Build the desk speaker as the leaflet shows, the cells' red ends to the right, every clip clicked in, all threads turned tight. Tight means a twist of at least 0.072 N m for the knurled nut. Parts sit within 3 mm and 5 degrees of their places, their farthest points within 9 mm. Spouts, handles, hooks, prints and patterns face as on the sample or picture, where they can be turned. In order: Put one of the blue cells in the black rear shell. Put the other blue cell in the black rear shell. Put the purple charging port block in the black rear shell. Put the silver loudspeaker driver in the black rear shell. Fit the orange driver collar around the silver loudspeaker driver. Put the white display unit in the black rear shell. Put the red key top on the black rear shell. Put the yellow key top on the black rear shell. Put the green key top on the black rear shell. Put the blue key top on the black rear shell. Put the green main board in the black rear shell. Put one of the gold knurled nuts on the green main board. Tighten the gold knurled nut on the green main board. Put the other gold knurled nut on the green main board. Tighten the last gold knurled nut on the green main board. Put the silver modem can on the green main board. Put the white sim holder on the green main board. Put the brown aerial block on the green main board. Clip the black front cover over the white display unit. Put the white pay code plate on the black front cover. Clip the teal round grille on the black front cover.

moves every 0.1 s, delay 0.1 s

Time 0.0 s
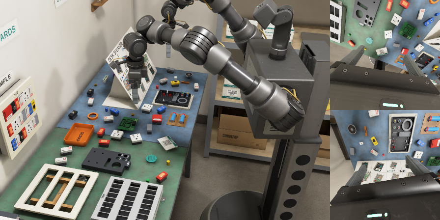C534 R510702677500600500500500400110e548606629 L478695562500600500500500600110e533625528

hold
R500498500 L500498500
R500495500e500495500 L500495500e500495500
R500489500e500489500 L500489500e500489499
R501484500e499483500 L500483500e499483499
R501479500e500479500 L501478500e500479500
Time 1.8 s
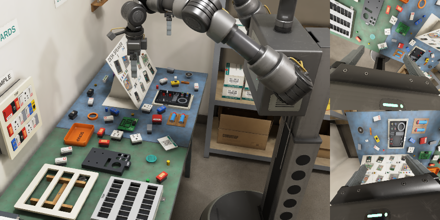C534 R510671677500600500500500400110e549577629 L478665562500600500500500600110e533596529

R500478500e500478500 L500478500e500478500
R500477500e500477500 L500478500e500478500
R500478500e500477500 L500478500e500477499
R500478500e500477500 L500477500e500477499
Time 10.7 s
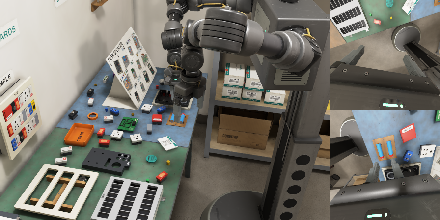C534 R520733612506600499403506522034e519636666 L527681510500600500568500574110e540583458

R493532499501501504500
R497520498
R499512499
hold
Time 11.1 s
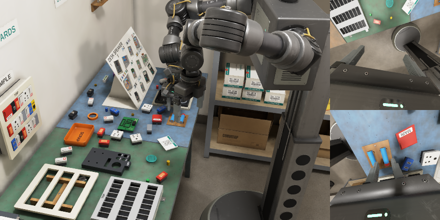C534 R517747611501600501403501524034e520646663 L527681511500600500568500574110e540583458

hold
hold
hold
hold
R501500500
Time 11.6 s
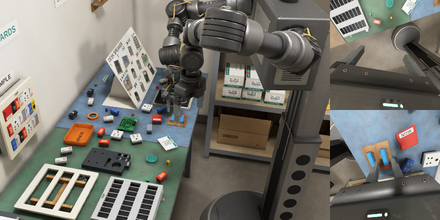C534 R517748611500600500403500524034e521646663 L527681511500600500568500574110e540583458

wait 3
R500506500500498500494
R499512499500497501500
R500519499
R499520499500499500500
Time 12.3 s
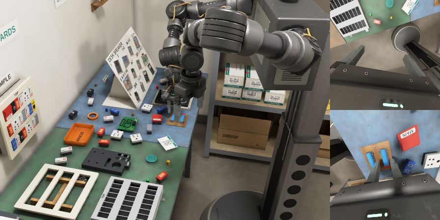C534 R517751611500600501402500522028e521648662 L527681511500600500568500574110e540583458

R500517500
R500510500
R501505500
hold
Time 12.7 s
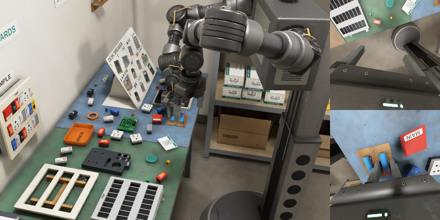C534 R517757611500600501402500521028e522652661 L527681511500600500568500574110e540583458

hold
R500500501500500500472
hold
hold
